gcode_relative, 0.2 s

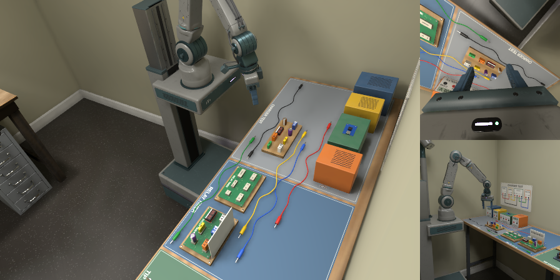R 429 -78 224, 8 8 -99, -67 75 1, 67. Camera 977 -909 948, -52 52 -68, 78 61 -13

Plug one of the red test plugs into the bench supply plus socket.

G91 G1 X37.8 Y35.4 Z-22.2 A1.2 B-1.4 C10.0 S67.2
